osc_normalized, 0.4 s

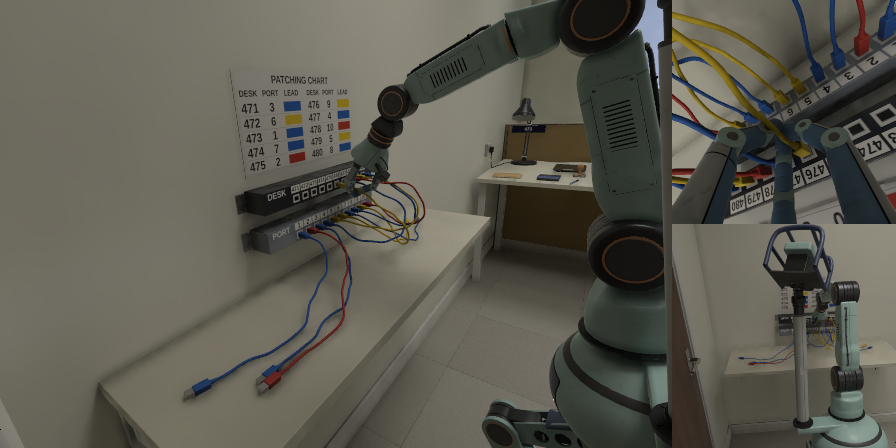R 532 7 198, 53 -2 -85, 78 41 48, 0, tips 0 -9 147, 4 2 142, -8 4 147. Base. Camera 42 728 413, 57 -75 -33, -80 -59 -6

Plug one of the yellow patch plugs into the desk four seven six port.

[0.011, 0.007, 0.031, 0.000, 0.000, -0.014, 1.00, 0.000, 0.000, 0.000, 0.000, 0.000, 0.000, 0.011, -0.004, -0.006, 0.000, 0.000, 0.000]
